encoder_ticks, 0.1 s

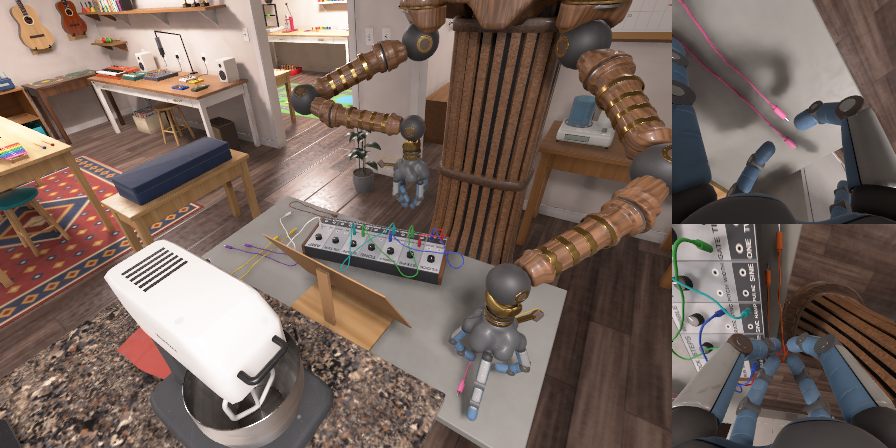R joints 51 74 -125 145 52 -84 -47, 334 -139 157, 0 1 -100, -85 53 0, 20, tips 0 -19 179, 20 0 179, 0 20 179, -22 0 179. L joints 39 69 -102 70 73 -72 -49, 774 282 59, 0 0 -100, -10 99 0, 44, tips 0 32 163, 146 0 158, 0 -32 163, -146 0 157. Torso joints 430. Base. Camera 1343 325 879, -62 -51 -59, -58 81 -9
2629,2892,628,3700,2640,1087,1509,20,0,-19,179,20,0,179,0,20,179,-22,0,179,2497,2834,891,2842,2881,1227,1490,44,0,32,163,146,0,158,0,-32,163,-146,0,157,430,0,0,2048

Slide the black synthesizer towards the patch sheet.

2670,2892,557,3686,2582,1126,1485,10,0,-14,179,14,0,179,0,14,179,-16,0,179,2496,2834,891,2840,2881,1226,1490,44,0,31,162,147,0,158,0,-32,163,-146,0,158,430,0,0,2048
